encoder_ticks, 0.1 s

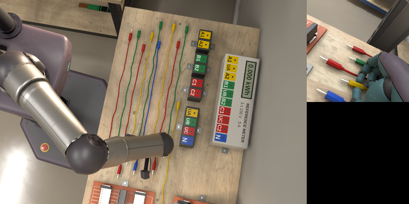R joints 30 73 29 89 -47 71 -152, 406 -126 -3, 0 -21 -98, -100 -1 0, 1, tips 17 34 107, 19 57 109, 6 43 74, -10 40 66, -22 39 60. Torso joints 794. Base. Camera 540 -175 1435, -7 19 -98, 96 28 -2
2387,2882,2376,3061,1513,2858,318,1,17,34,107,19,57,109,6,43,74,-10,40,66,-22,39,60,794,0,0,2048

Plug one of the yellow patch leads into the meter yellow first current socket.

2387,2882,2375,3060,1513,2858,318,0,19,48,99,22,43,100,6,43,72,-10,40,64,-21,39,58,794,0,0,2048
